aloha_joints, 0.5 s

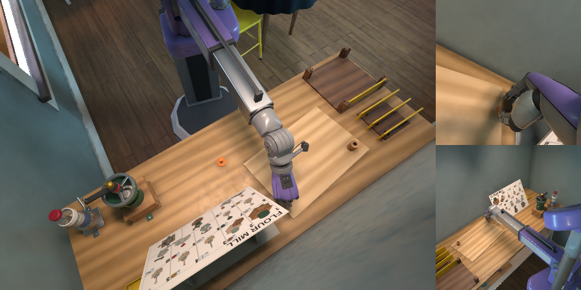R joints -11 87 235 -8 -51 14, 864 156 68, 0 0 -100, 100 0 0, 21, tips 15 27 122, 23 62 123, 6 64 123, -8 28 67, -17 30 59. Torso joints 642. Base. Camera 980 -52 843, -42 4 -91, 25 97 -8
[-0.196, 1.525, 0.235, -0.146, -0.891, 0.251, 0.22, 0.015, 0.027, 0.122, 0.023, 0.062, 0.123, 0.006, 0.064, 0.123, -0.008, 0.028, 0.067, -0.017, 0.030, 0.059, 0.642, 0.000, 0.000, 0.000]

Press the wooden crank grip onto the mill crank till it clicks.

[-0.187, 1.692, 0.238, -0.128, -1.056, 0.219, 0.06, 0.017, 0.050, 0.114, 0.022, 0.051, 0.120, 0.006, 0.052, 0.118, -0.008, 0.029, 0.064, -0.016, 0.030, 0.058, 0.642, 0.000, 0.000, 0.001]
